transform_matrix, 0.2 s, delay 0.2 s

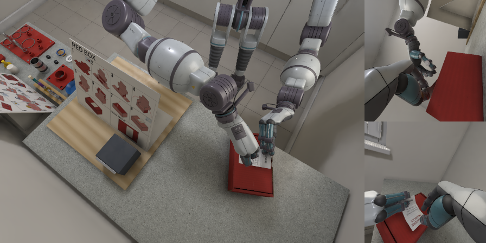R 694 30 987, 5 29 -96, 88 45 18, 12, tips 21 42 153, 30 74 155, 6 74 155. L 673 117 967, 96 1 -29, -22 68 -70, 0, tips 21 -49 153, 30 -65 154, 5 -66 154. Base. Camera 870 -153 1620, -37 -8 -93, -16 99 -2
right matrix: -0.481 0.875 0.054 0.694 0.847 0.448 0.287 0.030 0.227 0.184 -0.957 0.987; gripper: 0.012; thumb: 0.021 0.042 0.153; index: 0.030 0.074 0.155; middle: 0.006 0.074 0.155
left matrix: -0.185 -0.219 0.958 0.673 -0.734 0.679 0.014 0.117 -0.653 -0.701 -0.286 0.967; gripper: 0.000; thumb: 0.021 -0.049 0.153; index: 0.030 -0.065 0.154; middle: 0.005 -0.066 0.154
base: 0.000 0.000 0.000

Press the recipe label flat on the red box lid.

right matrix: -0.481 0.875 0.054 0.694 0.847 0.448 0.287 0.030 0.227 0.184 -0.956 0.986; thumb: 0.021 0.041 0.153; index: 0.030 0.075 0.155
left matrix: -0.134 -0.267 0.954 0.671 -0.746 0.662 0.080 0.112 -0.653 -0.701 -0.288 0.963; thumb: 0.021 -0.055 0.151; index: 0.030 -0.061 0.153; middle: 0.006 -0.063 0.153
